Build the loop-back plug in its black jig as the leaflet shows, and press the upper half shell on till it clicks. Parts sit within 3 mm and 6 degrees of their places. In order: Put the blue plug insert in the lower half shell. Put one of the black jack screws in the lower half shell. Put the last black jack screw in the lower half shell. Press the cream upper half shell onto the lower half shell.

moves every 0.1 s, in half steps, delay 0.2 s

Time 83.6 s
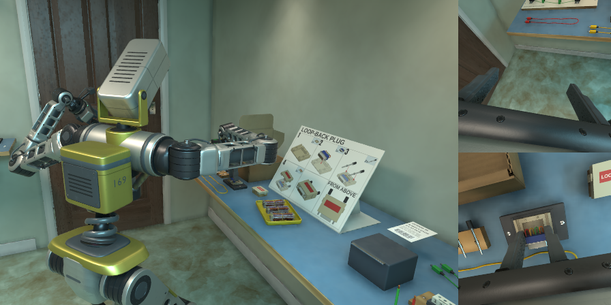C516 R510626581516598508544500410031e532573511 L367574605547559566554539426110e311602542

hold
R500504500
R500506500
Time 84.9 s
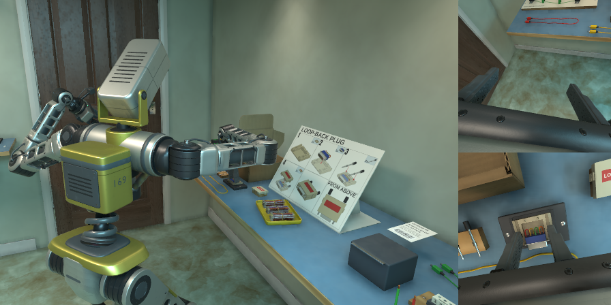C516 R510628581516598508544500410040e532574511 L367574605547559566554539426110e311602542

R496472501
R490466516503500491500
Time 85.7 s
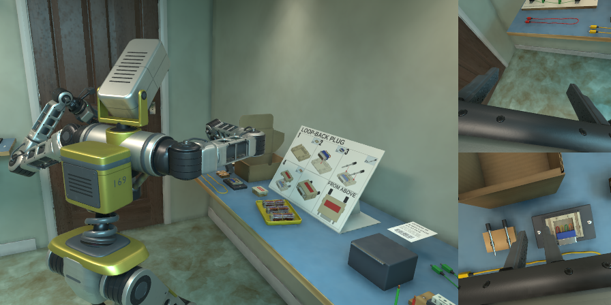C516 R505622597539590519544500410024e519570524 L367574605547559566554539426110e311602542

R491502542509500482500
R496502523506500489500
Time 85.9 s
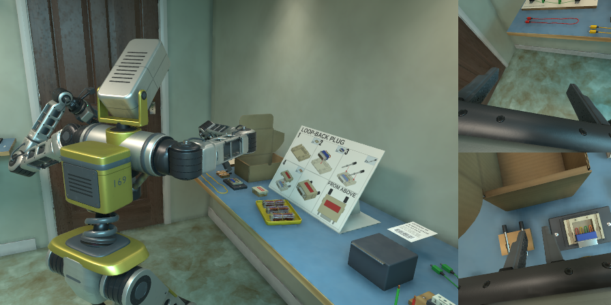C516 R503622604547585522543500410024e513570529 L366574605547559566554539426110e311602542

R497502509
hold
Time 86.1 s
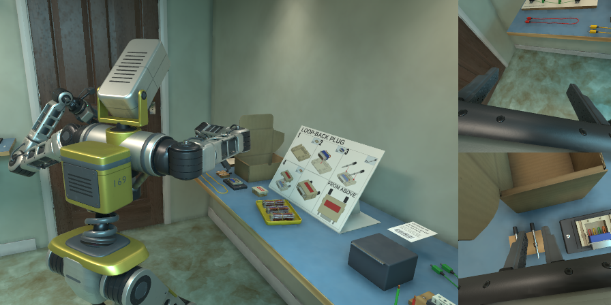C516 R502622607551582524543500410024e510570531 L367574605547559566554539426110e311602542

hold
R513514506500498500494
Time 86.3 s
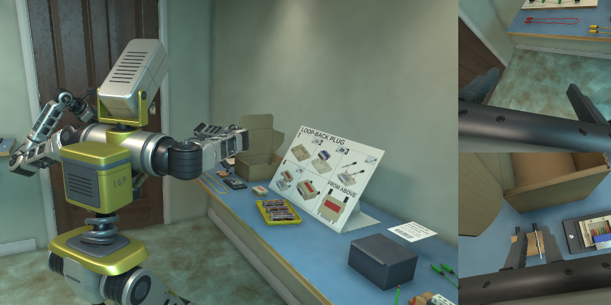C516 R502622607552582525543500410024e510570531 L367574605547559566554539426110e311602542

R524526512
R524532512498500502500
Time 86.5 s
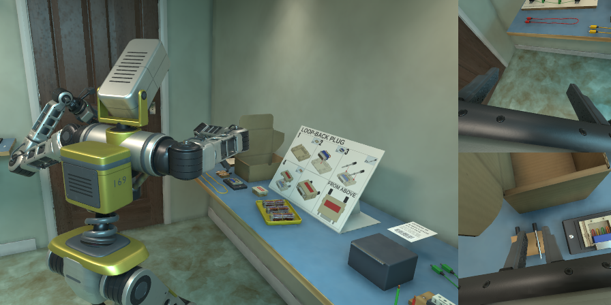C516 R503623608552582525544500410018e510571531 L366574605547559566554539426110e311602542

R515530508
R507520503500500500500
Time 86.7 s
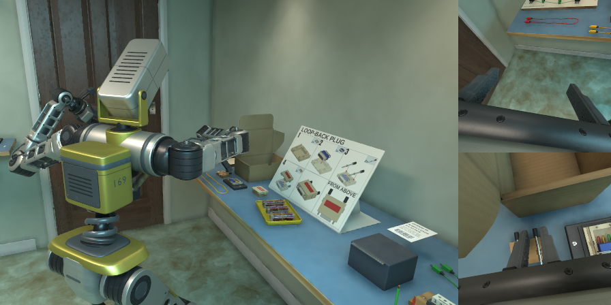C516 R506627609551582525544500410018e509572531 L367574605547559566554539426110e311602542

R502506502
hold
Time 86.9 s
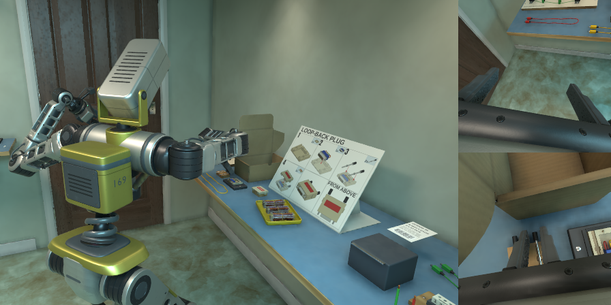C516 R507629610551583524544500410018e509574531 L367574605547559566554539426110e311602542

R500500500500500500482
hold
hold
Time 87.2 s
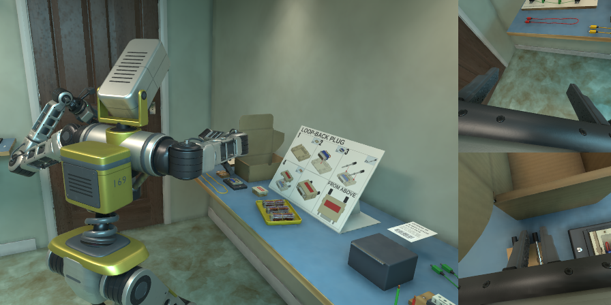C516 R507629610551582525544500410018e509574531 L367574605547559566554539426110e311602542

hold
hold
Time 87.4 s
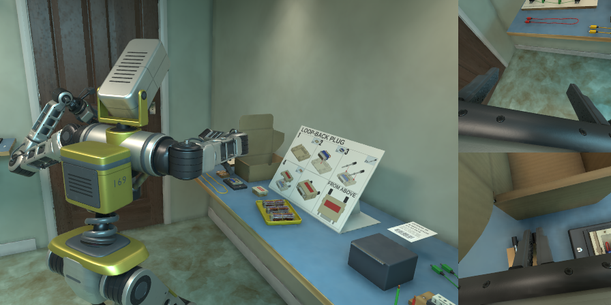C516 R507629610551582525544500410007e509574531 L367574605547559566554539426110e311602542

hold
R500488500
R500478498
R496474487
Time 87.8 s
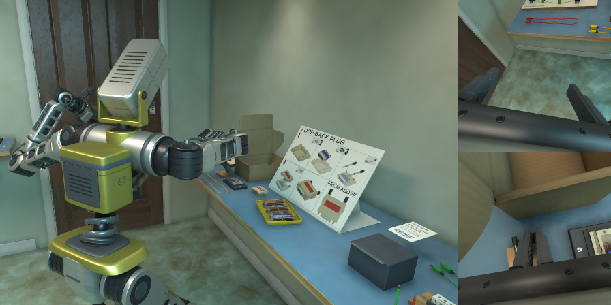C516 R507629610551582524544500410007e509573531 L367574605547559566554539426110e311602542

R491476469
R505480446
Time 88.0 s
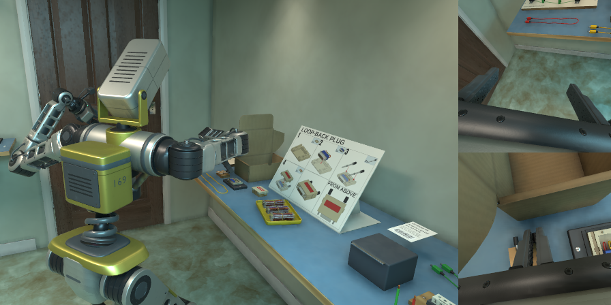C516 R507626609551582525544500410007e510572530 L367574605547559566554539426110e311602542

R525484431
R543494420
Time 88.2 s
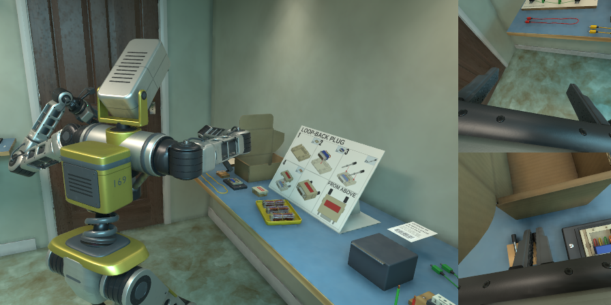C516 R506624605551582525544500410007e515570527 L367574605547559566554539426110e311602542

R553502418e570490432
R554506422e561488431
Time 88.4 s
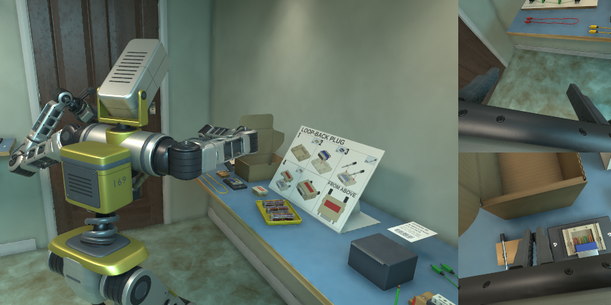C516 R510622597551582525544500410007e523569521 L367574605547559566554539426110e311602542

R546508434e549496439
R529516457
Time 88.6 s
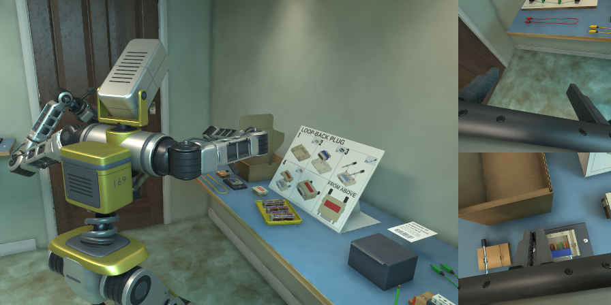C516 R516623588551582525544500410007e530568513 L367574605547559566554539426110e311602543

R515524479
R505520493
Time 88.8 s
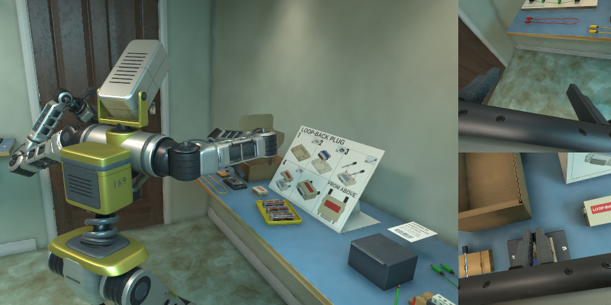C516 R520624582551582525544500410007e534568508 L367573605547559566554539426110e311602542

hold
hold
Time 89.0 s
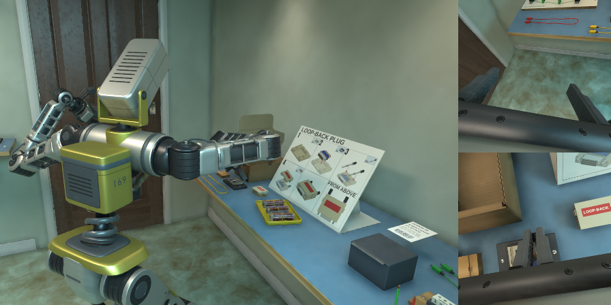C516 R521627580551582525544500410007e534570508 L367574605547559566554539426110e311602542

R500500502
R500502502
R498506500
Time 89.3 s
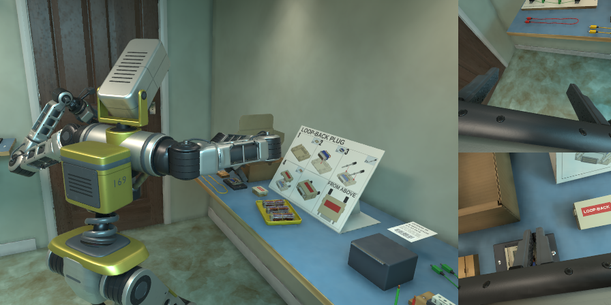C516 R521627580551582525544500410007e534570508 L367574605547559566554539426110e311602542

R500508500
hold
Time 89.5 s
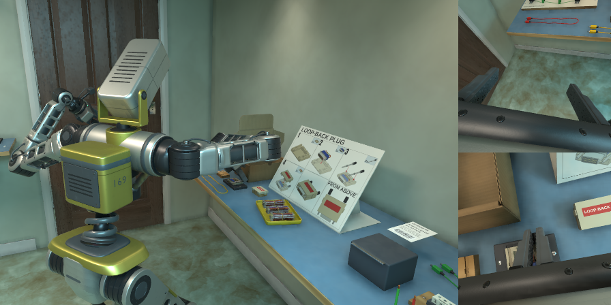C516 R521627580551582525544500410007e534570508 L367574605547559566554539426110e311602542

hold
hold
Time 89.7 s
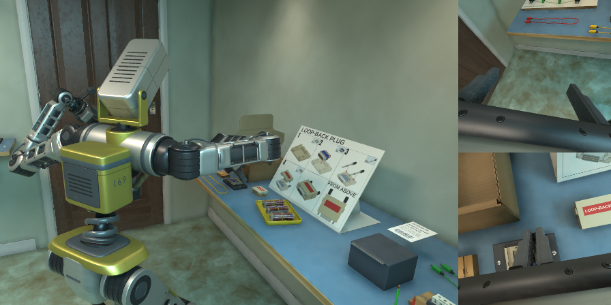C516 R521628580551582524544500410007e534570508 L367574605547559566554539426110e311602542

R500500500500500500511
hold
hold
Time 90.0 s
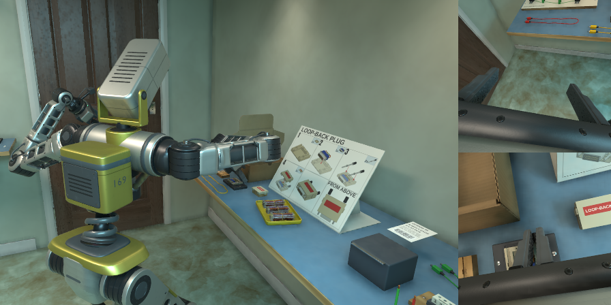C516 R521628580551582525544500410007e534570508 L367574605547559566554539426110e311602542

hold
R498492500
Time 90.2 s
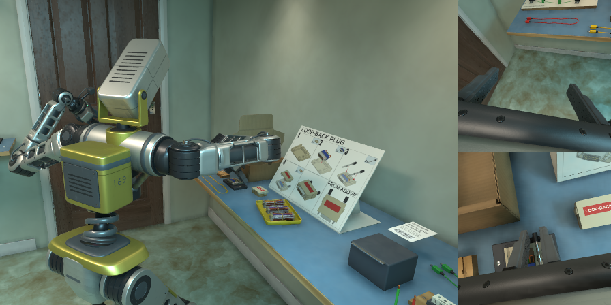C516 R521628580551582524544500410018e534570508 L367574605547559566554539426110e311602542

R496476499
R486468512502500502500
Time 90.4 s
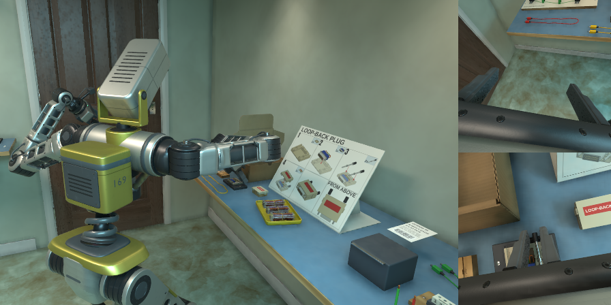C516 R521627580551582524544500410018e534570508 L367574605547559566554539426110e311602542

R472472537507500503500
R459482560509500503506
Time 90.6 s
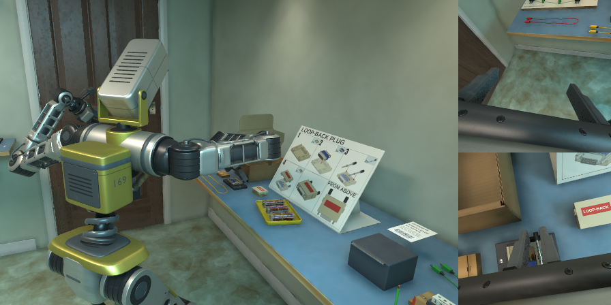C516 R520624581551583525544500410018e534569509 L367574605547559566554539426110e311602542

R453494573509500505500
R450502579511500504500
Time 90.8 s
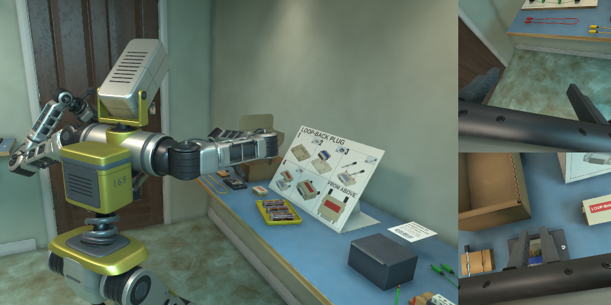C516 R516622587550582528544504410024e530568513 L367574605547559566554539426110e311602542

R450504579511500504500
R452504577511500504500
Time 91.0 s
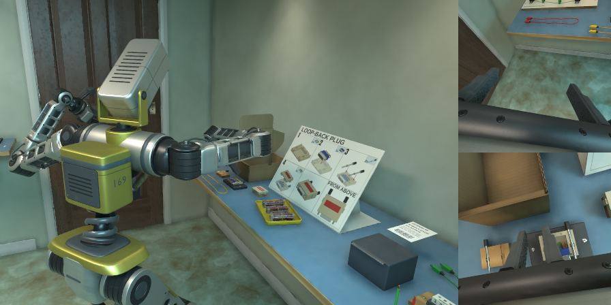C516 R510622596548582530543508410024e524569520 L367574605547559566554539426110e311602542

R457502570511500504500
R465500557509500503500
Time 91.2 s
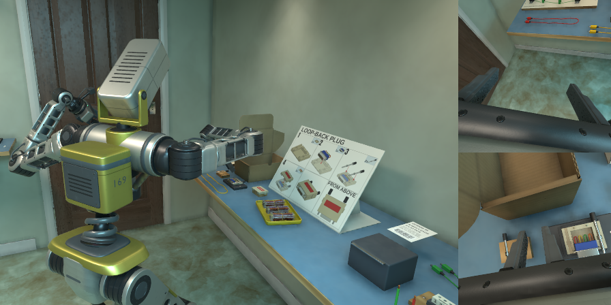C516 R505622604547582533543512411024e518571525 L367574605547559566554539426110e311602542

R474500539507500503500
R486502523
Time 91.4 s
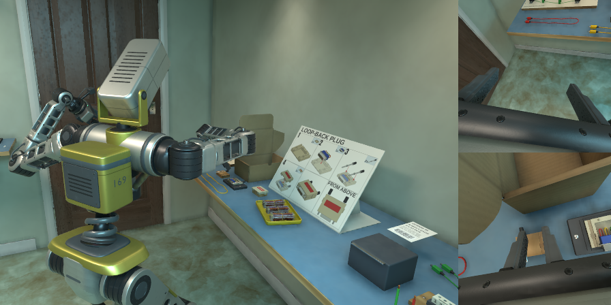C516 R501622611546581536543515411024e513571529 L367574605547559566554539426110e311602542

hold
R500500502
